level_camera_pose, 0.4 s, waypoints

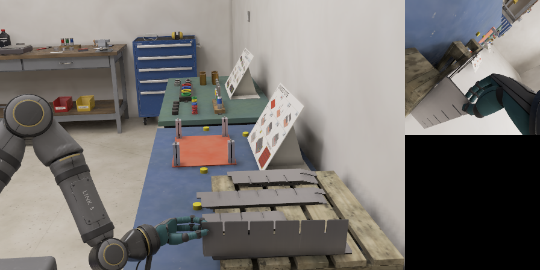R -15 492 811, 100 0 3, -3 0 100, 11, tips 12 27 105, 20 51 106, 6 51 105. Base. Camera 1444, -1 32 95, 100 3 0
R496623453600500503497500600011t500500500i500500500m500500500 B500500500

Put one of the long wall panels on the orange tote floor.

R502623453591542500500499600011
